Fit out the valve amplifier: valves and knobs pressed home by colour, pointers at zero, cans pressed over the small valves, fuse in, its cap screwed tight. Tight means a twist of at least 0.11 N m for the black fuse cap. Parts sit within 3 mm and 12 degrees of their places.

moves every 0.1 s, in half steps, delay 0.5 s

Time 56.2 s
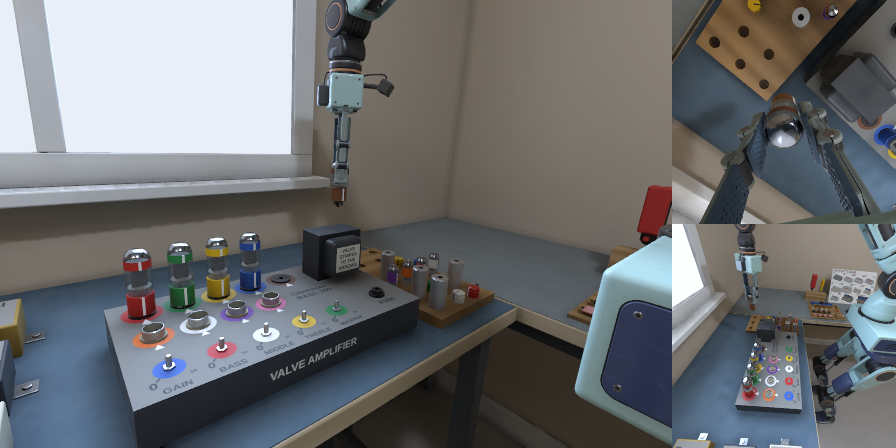C514 R501512423500600500513500401035e553410359

R457562429498494501500
R476588458
R490592482
R496574495
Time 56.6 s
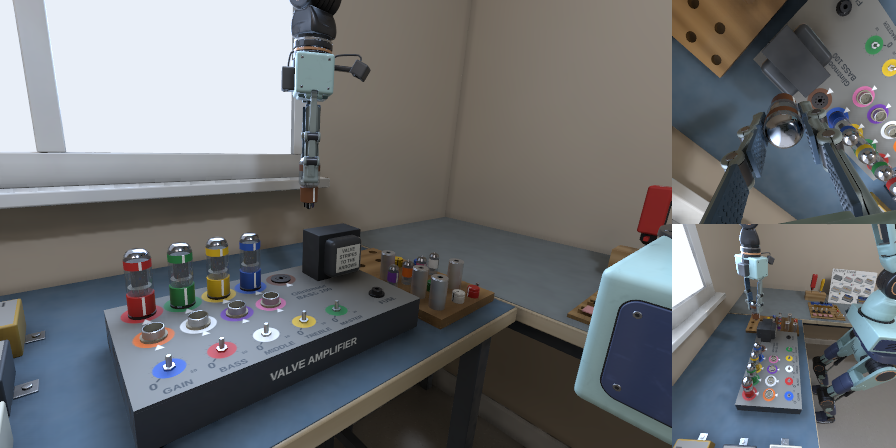C514 R487511400500600501519501402035e548403349

R500548500
R501526502
hold
R500502500
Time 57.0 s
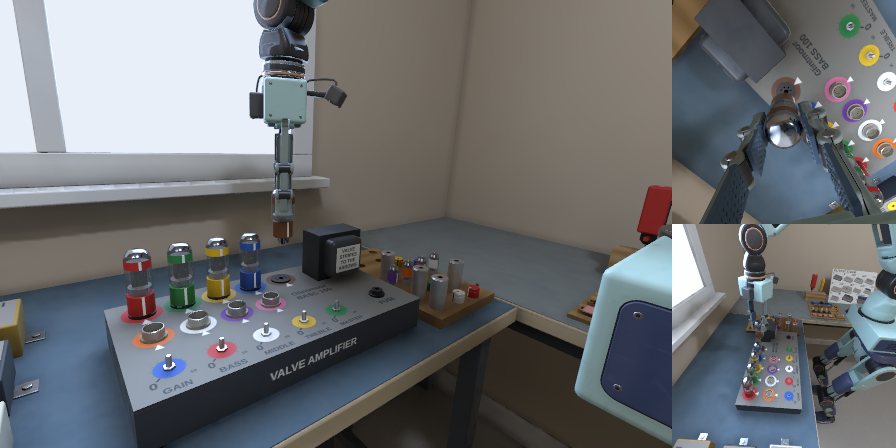C514 R481527389500600500521500402035e541407350

hold
hold
R500508500500494500500
R499518498500488500500
